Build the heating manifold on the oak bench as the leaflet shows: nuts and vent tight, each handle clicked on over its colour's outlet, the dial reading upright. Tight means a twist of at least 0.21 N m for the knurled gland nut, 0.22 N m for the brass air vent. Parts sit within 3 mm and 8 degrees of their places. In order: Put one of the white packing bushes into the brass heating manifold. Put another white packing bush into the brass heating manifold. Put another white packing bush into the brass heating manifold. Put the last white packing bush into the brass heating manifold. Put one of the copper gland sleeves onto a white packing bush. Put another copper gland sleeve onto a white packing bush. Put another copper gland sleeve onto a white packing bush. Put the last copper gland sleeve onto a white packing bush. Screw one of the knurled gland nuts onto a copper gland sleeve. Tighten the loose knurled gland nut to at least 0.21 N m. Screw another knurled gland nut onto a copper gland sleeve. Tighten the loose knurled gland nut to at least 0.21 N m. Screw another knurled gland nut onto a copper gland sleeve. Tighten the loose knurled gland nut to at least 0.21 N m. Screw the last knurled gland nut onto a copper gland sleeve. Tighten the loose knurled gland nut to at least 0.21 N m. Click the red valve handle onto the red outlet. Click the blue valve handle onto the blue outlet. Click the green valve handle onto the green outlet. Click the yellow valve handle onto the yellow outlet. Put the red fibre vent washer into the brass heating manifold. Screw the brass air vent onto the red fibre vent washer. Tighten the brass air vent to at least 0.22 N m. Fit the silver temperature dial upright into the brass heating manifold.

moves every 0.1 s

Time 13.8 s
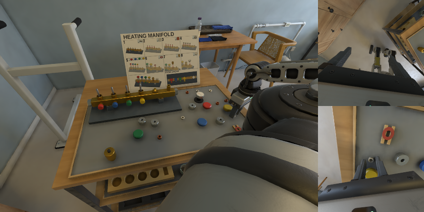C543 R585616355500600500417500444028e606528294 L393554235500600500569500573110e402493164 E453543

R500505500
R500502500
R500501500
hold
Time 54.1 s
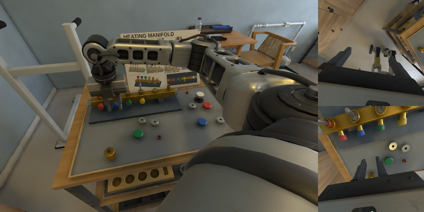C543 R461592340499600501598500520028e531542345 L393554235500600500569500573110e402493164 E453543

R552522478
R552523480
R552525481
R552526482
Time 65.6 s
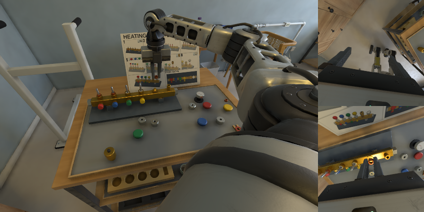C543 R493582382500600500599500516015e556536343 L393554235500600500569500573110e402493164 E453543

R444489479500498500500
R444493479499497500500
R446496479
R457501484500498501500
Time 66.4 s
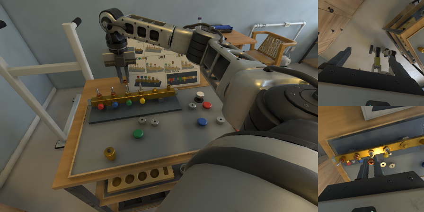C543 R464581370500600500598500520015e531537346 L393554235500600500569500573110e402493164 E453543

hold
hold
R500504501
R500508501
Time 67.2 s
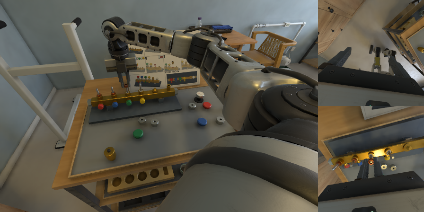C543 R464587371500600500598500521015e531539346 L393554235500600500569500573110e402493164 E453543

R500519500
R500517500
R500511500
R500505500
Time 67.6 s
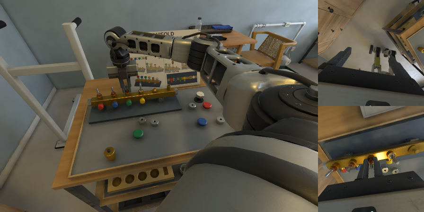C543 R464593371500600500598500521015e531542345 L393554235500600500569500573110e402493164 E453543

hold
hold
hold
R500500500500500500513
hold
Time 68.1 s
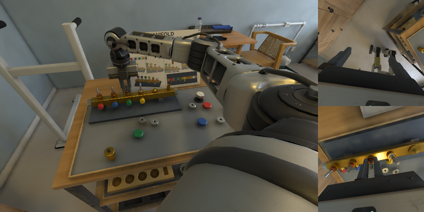C543 R464594371500600500598500521027e532542345 L393554235500600500569500573110e402493164 E453543

hold
hold
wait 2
R500488500500506500500
R500475500500512500500
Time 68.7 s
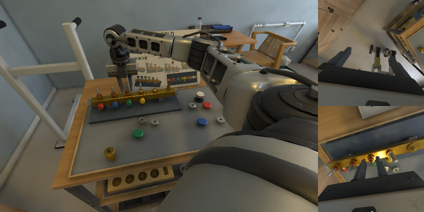C543 R464590371500600500599500514028e532541345 L393554235500600500569500573110e402493164 E453543

R501467500500515500500
R505465501500516500500
R523467503500516500500
R543472504500516500500
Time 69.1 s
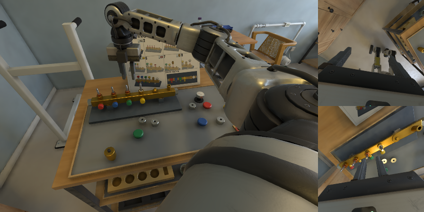C543 R472576372500600500600500490028e535536346 L393554235500600500569500573110e402493164 E453543

R555486505500516500500
R559500505500516500500
R561509505499516500500
R561513505499516500500
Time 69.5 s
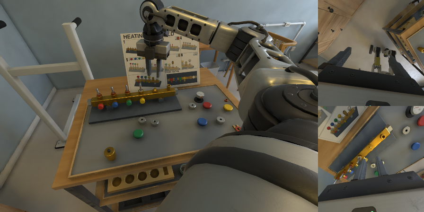C543 R498576374499600500594501466028e558535342 L393554235500600500569500573110e402493164 E453543

R560516506500516499500
R559518506500516499500
R558519505500516500500
R558520505500516500500
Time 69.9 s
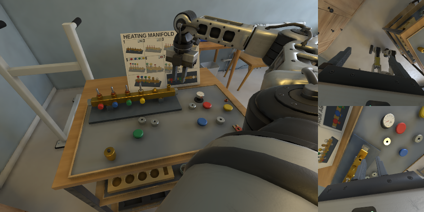C543 R524584376500600500583500444028e578534332 L393554235500600500569500573110e402493164 E453543

R558521505500516500500
R557522505500516500500
R557523505500516500500
R557524505500516500500
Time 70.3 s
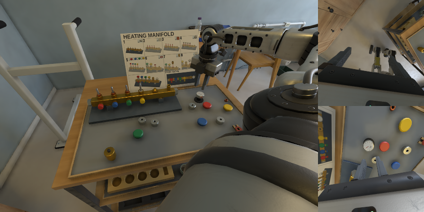C543 R549594378500600500566500425028e591530322 L393554235500600500569500573110e402493164 E453543

R557524506500516499500e514496484
R556525505500516499500
R556525505500516500500
R554525505500516500500
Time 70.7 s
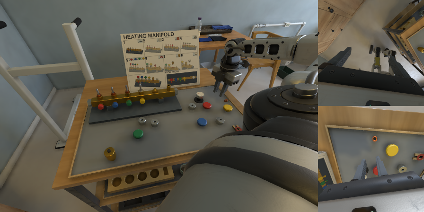C543 R575606380500600500545500411028e595528316 L393554235500600500569500573110e402493164 E453543

R542520504500514500500
R529513503500511500500
R515506501500506499500
hold
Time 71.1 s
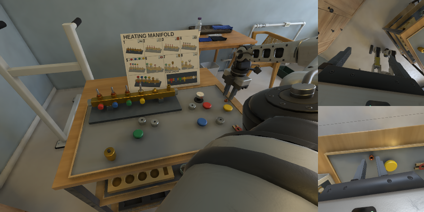C543 R585611381500600499533499406028e595528316 L393554235500600500569500573110e402493164 E453543

hold
hold
R500507500
R500513500
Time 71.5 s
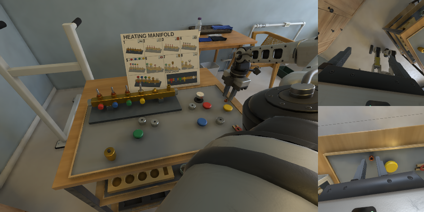C543 R585613381500600500533499406028e595528316 L393554235500600500569500573110e402493164 E453543

R500513500
R500510500
R500506499
hold
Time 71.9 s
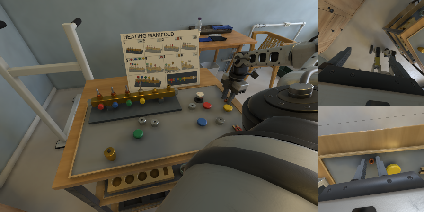C543 R585616381500600500533499406028e594529318 L393554235500600500569500573110e402493164 E453543

hold
R500500500500500500485
hold
R500501500
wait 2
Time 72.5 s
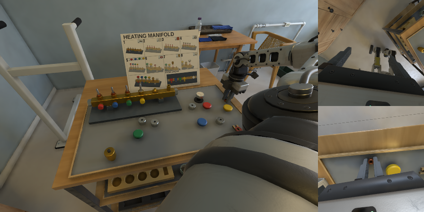C543 R585617381500600500533499406016e594529318 L393554235500600500569500573110e402493164 E453543

hold
hold
R500500500500500500497
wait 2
R490489500500492500500
R477478499500484500500
R461473497500480500500
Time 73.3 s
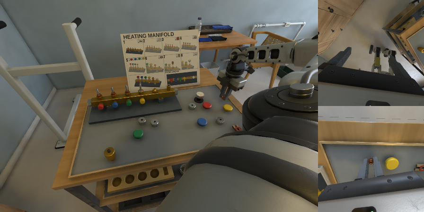C543 R578610381500600500548500412015e595528317 L393554235500600500569500573110e402493164 E453543

R448473496500479501500
R442474496500478500500
R441476496500478500500
R440478496500478500500
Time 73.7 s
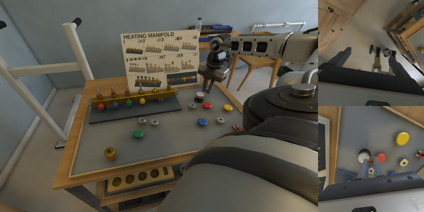C543 R553599379500600500574500433015e593529319 L393554235500600500569500573110e402493164 E453543

R439479495500478500500
R439481495499479500500
R439482496499479501500
R438482496500478501500
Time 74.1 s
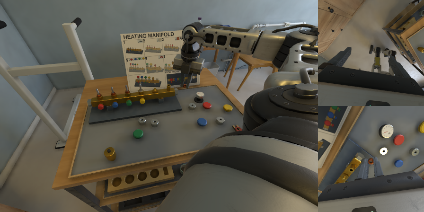C543 R525590377500600500592500461015e583533329 L393554235500600500569500573110e402493164 E453543

R438482495500478500500e462507526 Le500500501
R438483495500478500500
R438484496500478500500
R438487495500479500500
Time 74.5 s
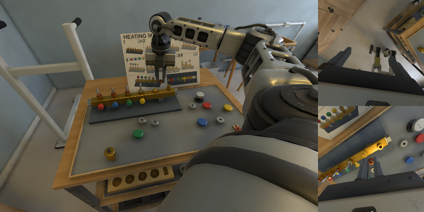C543 R498583375500600500600500494015e564536340 L393554235500600500569500573110e402493164 E453543

R439489496500479501500
R452495497500481501500
R468500497500485500500
R485502499500492500500
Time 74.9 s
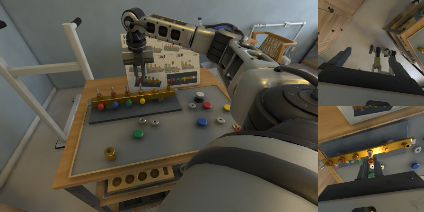C543 R479581373500600499598500520015e545537345 L393554235500600500569500573110e402493164 E453543

R496501500
R500500500
hold
hold
R501504500
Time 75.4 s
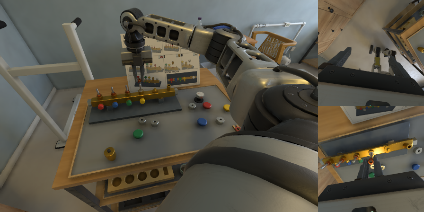C543 R479581374500600500598500521015e544537345 L393554235500600500569500573110e402493164 E453543

R501508500
R501510500
R500510500
R500513500
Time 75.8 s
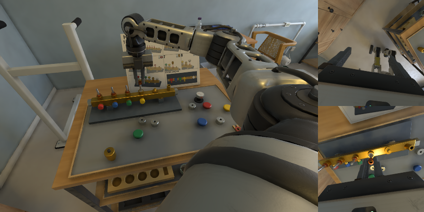C543 R479585374500600500598500521015e545538345 L393554235500600500569500573110e402493164 E453543

R500517500
R500518500
R500517500
R500511500
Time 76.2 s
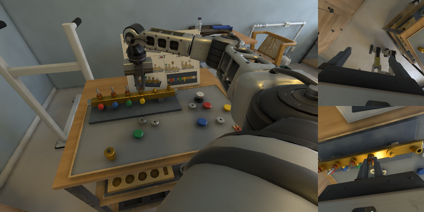C543 R479593373500600500598500520015e545541345 L393554235500600500569500573110e402493164 E453543

R500505500
hold
hold
hold
R500500500500500500513
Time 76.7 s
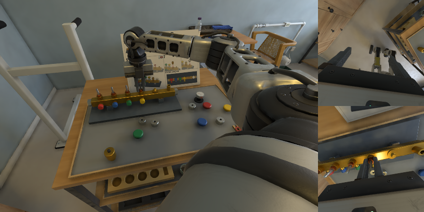C543 R479594373500600500598500521015e545541345 L393554235500600500569500573110e402493164 E453543

hold
hold
hold
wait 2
R502493491
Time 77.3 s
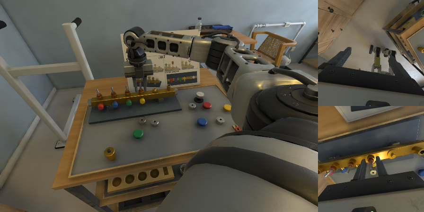C543 R479594374500600500598500520028e545541345 L393554235500600500569500573110e402493164 E453543

R504487482
R508483478500501500500
R514483476
R528486475500502500500
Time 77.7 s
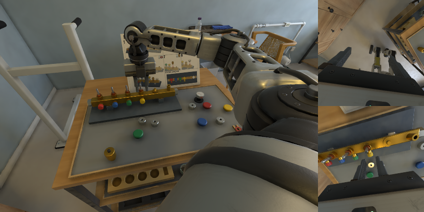C543 R483587364500600500598500520028e552539344 L393554235500600500569500573110e402493164 E453543

R543489475500502500500
R551494479499502500500
R554498483499502500500
R555502486499502500500
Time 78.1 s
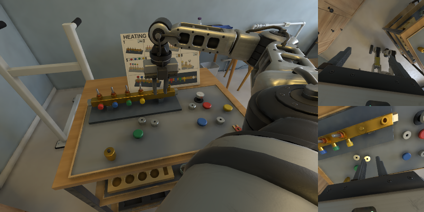C543 R504584355499600500599500516028e573535336 L393554235500600500569500573110e402493164 E453543

R556505488500502499516
R556507490500502499500
R555509491499502500500e541488458
R555511492499502500500
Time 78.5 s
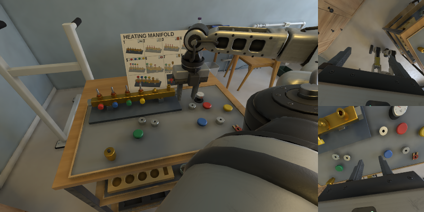C543 R528587350500600500599500513044e593529318 L393554235500600500569500573110e402493164 E453543

R554513493500502500500
R554517494500502499500
R552520494500502499500
R549526495500502500500e512493468
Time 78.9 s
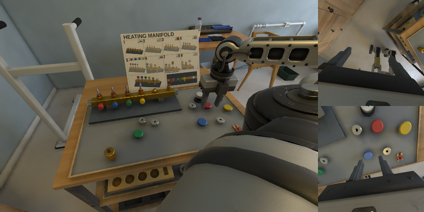C543 R552595347500600500599500510044e604524300 L393554235500600500569500573110e402493164 E453543

R544531497500502500500e507497478
R529529498500502500500e503500490
R514523499
R505513500500501499500
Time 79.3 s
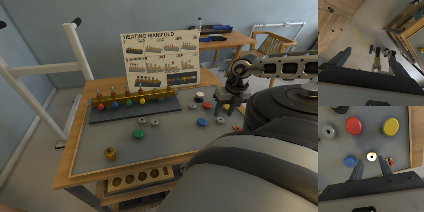C543 R565607346499600500600501508044e606523294 L393554235500600500569500573110e402493164 E453543

hold
hold
hold
R499506500
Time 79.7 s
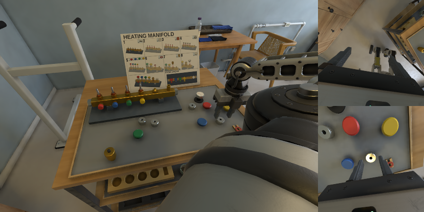C543 R566608346500600500600500507044e606523294 L393554235500600500569500573110e402493164 E453543

R499513500
R499518500
R500518500
R501511500
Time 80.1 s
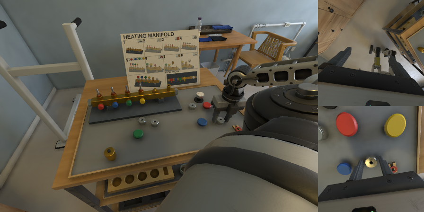C543 R566616346500600500600500507044e605524298 L393554235500600500569500573110e402493164 E453543

R500504500
hold
hold
R500500500500500500482
hold
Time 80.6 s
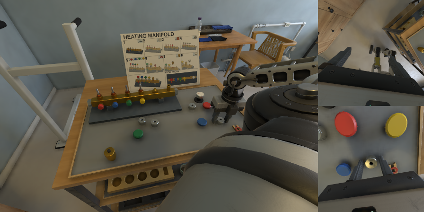C543 R566616346500600500600500507033e605524298 L393554235500600500569500573110e402493164 E453543

R500501500
hold
hold
R500501500500500500494
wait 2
R492489501500496500500
R482476503500492500500e501502499
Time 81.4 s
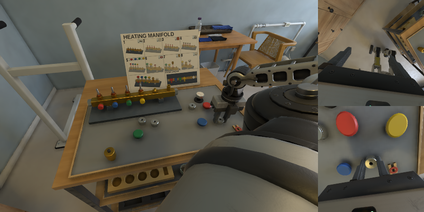C543 R564614346500600500600500510031e604524298 L393554235500600500569500573110e402493164 E453543

R466470504500491500500
R451470507500490500500
R444473508500489500500
R442477508499490500500
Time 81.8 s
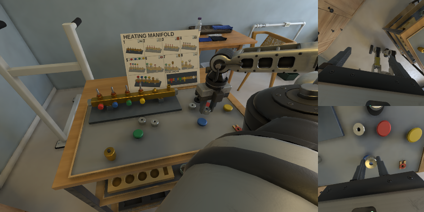C543 R545601349500600500597499525031e600527308 L393554235500600500569500573110e402493164 E453543

R441480508500490500500
R440482509500490501500
R439483509500490501500
R439484508500490500500
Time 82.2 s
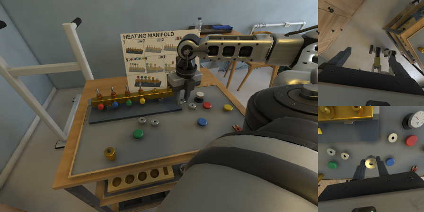C543 R518593353500600500592500540031e585533327 L393554235500600500569500573110e402493164 E453543

R439485508500489500500
R439486509500489501500e446505532
R439487509501490501500
R439488509501490500500
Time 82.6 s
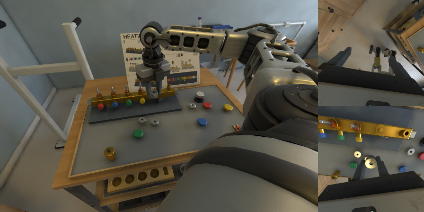C543 R491586357500600500584500554031e561535341 L393553235500600500569500573110e402493164 E453543

R439489508500490500500
R438489508500490501500
R438490508501489501500
R438491509501489501500
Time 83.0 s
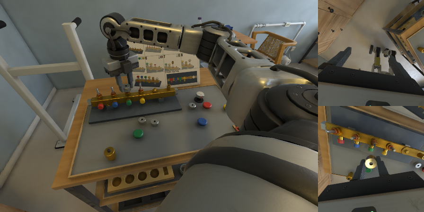C543 R464581360500600499575500567031e534535346 L393553235500600500569500573110e402493164 E453543

R437493509501490500500
R440496509501490500500
R453500507501491501500
R468503505501493501500
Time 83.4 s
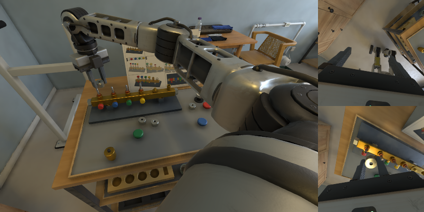C543 R439580364501600499564500577031e506533340 L393554235500600500569500573110e402493164 E453543

R485503504
R496501502
hold
hold
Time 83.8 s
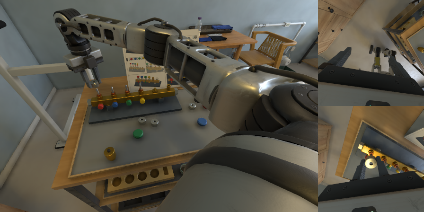C543 R435580364500600500561500579031e501532337 L393553235500600500569500573110e402493164 E453543

R500504501500498500500
R500508501500497500500
R500510500500498500500
R500510500500498500500
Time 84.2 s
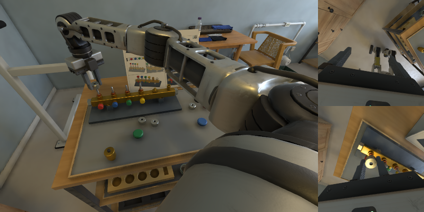C543 R435583365500600500559500581031e501534337 L393553235500600500569500573110e402493164 E453543

R500514500500497500500
R500519500500497500500
R500521500500497501500
R500519500500498501500
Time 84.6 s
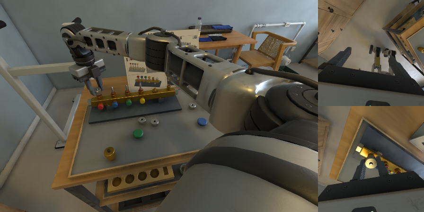C543 R435591365500600500555500583031e502537338 L393553235500600500569500573110e402493164 E453543

R500512500500498500500
R500505500500498500500
R500502501500498500500
hold
